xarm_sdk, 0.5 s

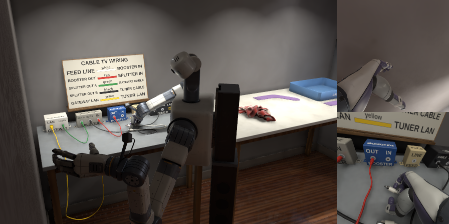R 506 -547 -2, 45 8 -89, 19 -98 0, 15, tips 17 25 106, 17 66 108, 6 43 74, -10 40 66, -21 39 59. L 370 502 386, 75 -66 1, -66 -75 -9, 96, tips 15 12 123, 21 -106 124, 4 -106 125, -13 -107 122, -28 -104 102. Base. Camera -66 1326 849, 15 -92 -36, -99 -16 0
right.set_servo_cartesian([506.1, -546.7, -2.1, 179.8, -27.1, 10.9])
right.set_gripper_position(133)
right.move_thumb(16.8, 24.8, 106.4)
right.move_index(17.3, 66.2, 107.6)
right.move_middle(6.1, 43.5, 74.1)
right.move_ring(-10.0, 40.4, 65.8)
right.move_little(-21.2, 39.0, 59.4)
left.set_servo_cartesian([370.0, 501.7, 385.6, -83.4, -84.5, -138.1])
left.set_gripper_position(850)
left.move_thumb(15.0, 12.0, 123.1)
left.move_index(21.1, -105.6, 124.2)
left.move_middle(4.0, -106.2, 125.3)
left.move_ring(-12.6, -106.9, 121.5)
left.move_little(-28.2, -104.4, 102.2)
base.move(0.0, 0.0, 0.0)

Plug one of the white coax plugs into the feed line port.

right.set_servo_cartesian([504.4, -539.3, -4.3, 179.8, -27.1, 10.9])
right.set_gripper_position(40)
right.move_thumb(17.6, 31.4, 104.8)
right.move_index(18.0, 61.7, 106.5)
right.move_middle(6.2, 43.4, 72.9)
right.move_ring(-9.9, 40.2, 65.1)
right.move_little(-20.8, 39.0, 57.2)
left.set_servo_cartesian([370.1, 501.7, 385.4, -83.3, -84.6, -138.1])
base.move(0.0, -0.1, 0.0)
